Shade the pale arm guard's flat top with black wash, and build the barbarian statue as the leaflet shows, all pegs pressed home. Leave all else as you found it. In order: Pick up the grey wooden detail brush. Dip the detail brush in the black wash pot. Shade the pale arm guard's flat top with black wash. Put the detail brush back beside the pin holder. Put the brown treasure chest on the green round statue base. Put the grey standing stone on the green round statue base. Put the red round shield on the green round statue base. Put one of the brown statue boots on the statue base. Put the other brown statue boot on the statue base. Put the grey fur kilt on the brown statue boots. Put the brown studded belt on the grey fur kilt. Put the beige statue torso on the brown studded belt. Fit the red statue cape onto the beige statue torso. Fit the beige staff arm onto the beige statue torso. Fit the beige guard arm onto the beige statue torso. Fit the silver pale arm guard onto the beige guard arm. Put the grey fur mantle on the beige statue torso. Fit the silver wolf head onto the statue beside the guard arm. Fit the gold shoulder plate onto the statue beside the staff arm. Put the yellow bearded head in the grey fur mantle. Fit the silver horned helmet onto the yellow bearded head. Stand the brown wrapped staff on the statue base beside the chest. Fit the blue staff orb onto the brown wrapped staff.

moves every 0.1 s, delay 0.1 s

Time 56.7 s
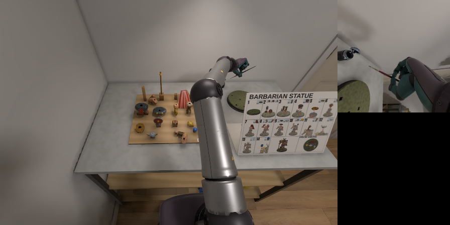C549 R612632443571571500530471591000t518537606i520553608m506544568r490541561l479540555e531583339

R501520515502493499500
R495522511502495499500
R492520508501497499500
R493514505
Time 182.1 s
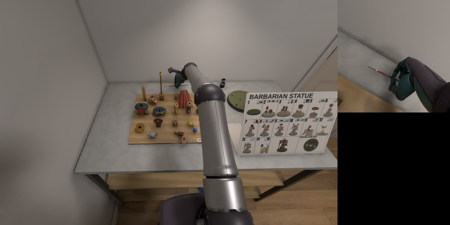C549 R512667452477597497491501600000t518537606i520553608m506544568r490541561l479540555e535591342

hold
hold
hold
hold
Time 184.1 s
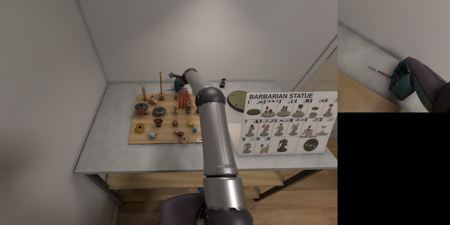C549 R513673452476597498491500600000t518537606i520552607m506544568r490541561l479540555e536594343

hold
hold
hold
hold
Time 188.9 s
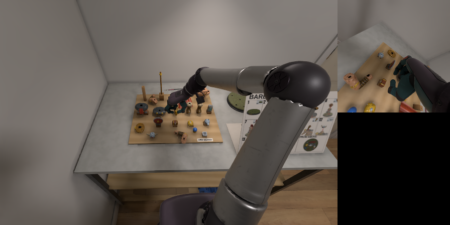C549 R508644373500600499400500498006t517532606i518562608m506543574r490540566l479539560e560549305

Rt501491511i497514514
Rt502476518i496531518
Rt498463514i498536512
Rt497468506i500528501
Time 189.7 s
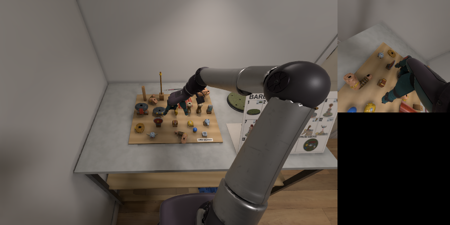C549 R508644373500600499400500498067t516490624i515601625m506543574r490540566l479539560e560549305

hold
hold
R500504499t500509501i500492500
R500510499t500512501i500489500
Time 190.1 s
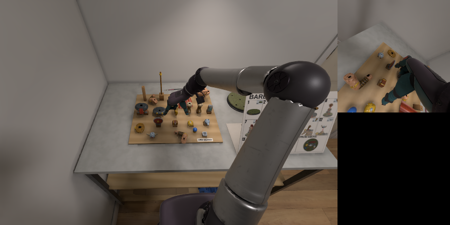C549 R508644373500600499400500498069t515488623i515601625m506543574r490540566l479539560e560549306

R500520499t500514501
R501528499501500500500t500513500i500490499
R501531499t500513500i500488500
R501529499t500513500i500487500
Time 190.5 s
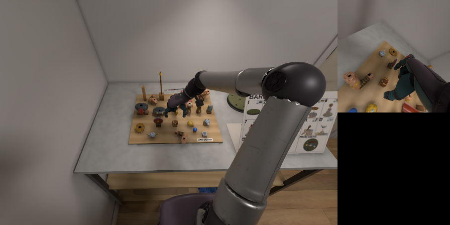C549 R508652373500600500400500498042t515507624i515584625m506543574r490540566l479539560e562552309

R500523498t500511500i500494500
R500518498t500503500i500495500
R501512499t500502500
R501508499t500502500
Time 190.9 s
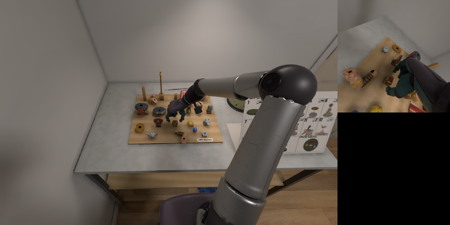C549 R508659373500600500400500498029t515516624i515577625m506543574r490540566l479539560e563555312

Rt500502500i500498500
Rt500504500i500496500m500500498r500501498l500500498
Rt500502500i500498500m500500501r499500500l501500500
Rt500501500i500501500m500500501
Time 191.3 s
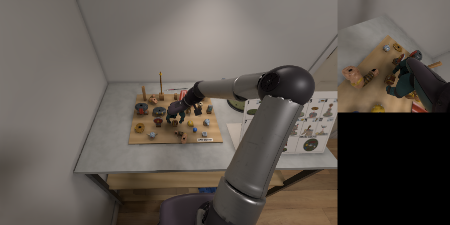C549 R508661373500600500400500498025t515518624i515573625m506543573r490540565l479539559e563555313

Rr500500501l500500501
hold
Rt500505500i500495500
Ri500495500
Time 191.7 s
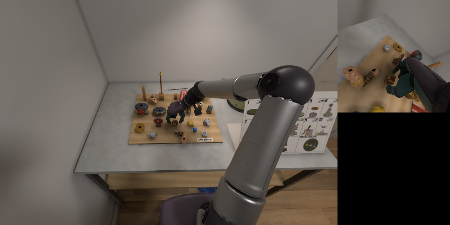C549 R508660373500600500400500498025t515519624i515575625m506543574r490540566l479539560e563555313

Rt500505500
Rt500505500i500495500
Rt500504500
Rt500504500i500495500
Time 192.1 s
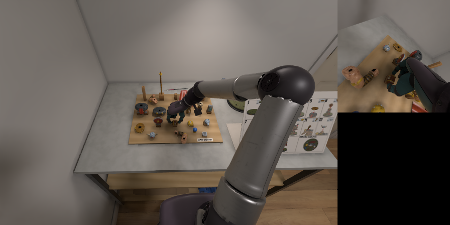C549 R508660373500600500400500498016t515525625i515569625m507543574r490540566l479539560e563555313

Rt500499500i500498500
Rt500507498i501493498m500500499r500500499l500500499
Rt501515496i502486496m500500497r500500497l501500497
Rt502522494i503481494
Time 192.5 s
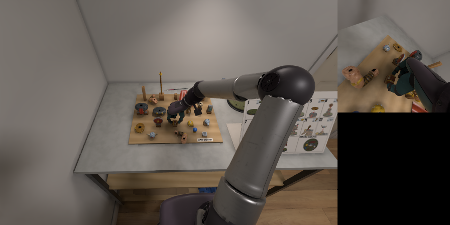C549 R508660373500600500400500498014t515526624i515566625m507543574r490540566l478539559e563555313

Rm500500497r500500497
Ri503481494m500500497r500500497l501500498
Rm500500497l501500498
Rm500500497r500500497l500500498
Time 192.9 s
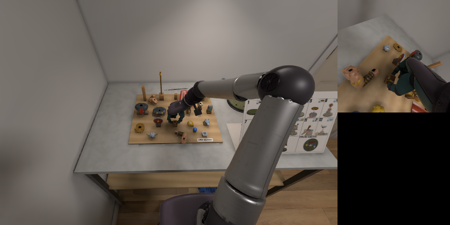C549 R508660373500600500400500498013t515527624i516566625m507544569r490540561l479539556e563555313

R500496499m500500497r500500497l500500498
R500490499
R500482500t502520494m500500497r500501497l500501498
R501474501
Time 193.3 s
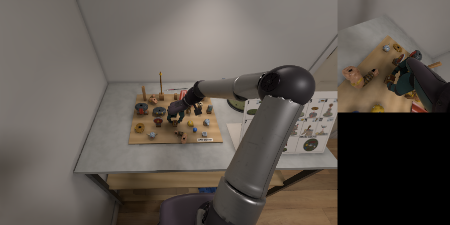C549 R508659373500600500400500498013t515527624i516565625m507544567r491540559l479539554e563554312

R505472505
R511475513500499500500m500501498r499501499l500501499
R518480522
R524483532
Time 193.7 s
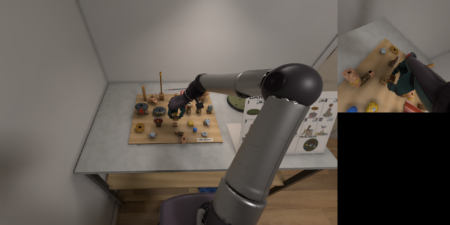C549 R510650376500600500400500498013t515527624i516566625m507544564r490541557l478541552e563553310

R526486533m500501499r500501499l500501499
R522488528
R516492520500499500500
R510494512
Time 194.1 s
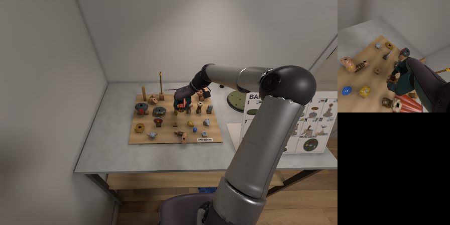C549 R518646386500600500400500497013t515527624i516566625m507545563r490542556l478542551e564556314

R505497506
hold
R501499500
hold
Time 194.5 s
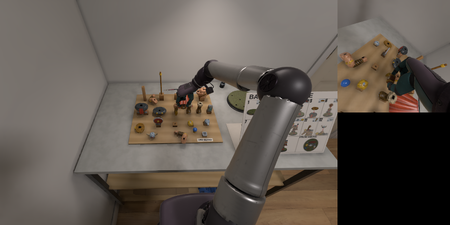C549 R520645388500600500400500496013t515527624i516566625m507545563r490542556l478542551e564557315

hold
R500498499
R500493499e498493500
R500486499e498486500
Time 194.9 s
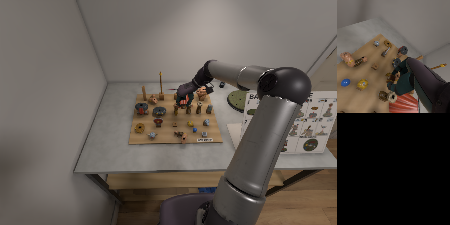C549 R520644389500600500400500496013t515527624i516566625m507545563r490542556l478542551e564557315

R500478499e499479500
R500471499e499475500
R500468499e499473499
R500469499e499473499
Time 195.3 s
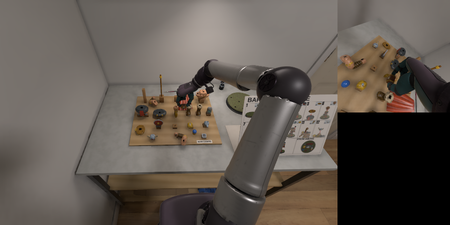C548 R519636386500600500400500496013t515527624i516566625m507545563r490542556l478542551e564548311

R500472499e500474500
R501473499e500474501
R501473499e500474501
R501473499e500474501
